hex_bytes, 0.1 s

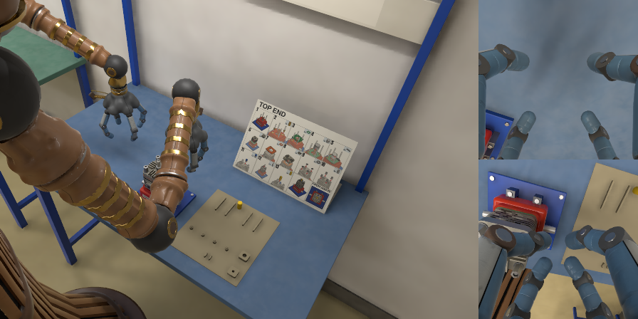R -99 897 894, -1 100 0, 46 0 -89, 30, tips 0 -25 178, 25 0 179, 0 25 179, -25 0 179. L -372 993 1160, 0 100 0, -63 0 78, 101, tips 0 60 179, 61 0 179, 0 -60 179, -60 0 179. Base. Camera 1108, 6 69 72, 100 -9 0

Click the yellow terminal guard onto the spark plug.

8D98838A1800800800D7C8008008008008008008008008008008008008008008008008008007BE800800800800800800800800800800800800800800800
